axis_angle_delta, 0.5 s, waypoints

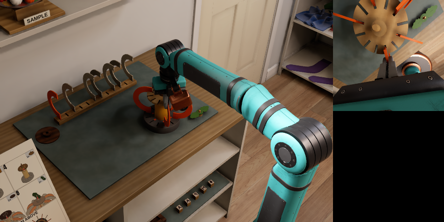R 591 -3 159, 3 0 -100, -39 -92 -1, 3. Base. Camera -365 741 1176, 60 -46 -65, -59 -81 3

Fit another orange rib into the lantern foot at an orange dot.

position: 0.0 0.0 -0.6; rotation: 0.98 -0.21 0.01 0.1; gripper: 0.0
base: 0.0 0.0 0.0
